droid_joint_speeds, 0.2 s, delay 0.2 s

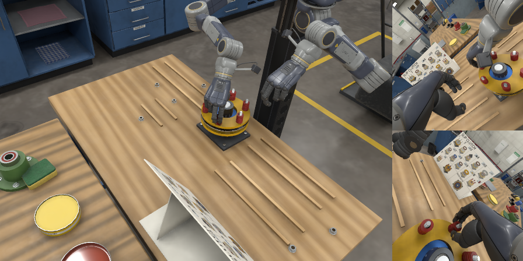R joints -22 80 -78 50 50 -62 42, 533 252 138, 1 2 -100, 83 56 2, 17, tips 15 31 124, 23 63 125, 6 63 124, -11 43 56, -22 42 51. L joints 87 73 -59 113 76 -88 12, 417 372 249, 0 0 -100, -100 8 0, 33, tips 15 -23 124, 24 -71 125, 7 -71 125, -10 -40 66, -21 -39 59. Torso joints 622. Base. Camera 1129 872 896, -45 -56 -70, -80 59 4

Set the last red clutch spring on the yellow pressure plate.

[0.00, 0.00, 0.00, 0.00, 0.00, 0.00, 0.00, 0.80, -0.002, -0.043, 0.008, 0.000, 0.023, 0.005, 0.000, 0.023, 0.006, 0.000, 0.000, 0.000, 0.000, 0.000, 0.000, 0.00, 0.00, 0.00, 0.00, 0.00, 0.00, 0.00, 0.66, 0.000, 0.000, 0.000, 0.000, 0.000, 0.000, 0.000, 0.000, 0.000, 0.000, 0.000, 0.000, 0.000, 0.000, 0.000, 0.000, 0.000, 0.000, 0.00]
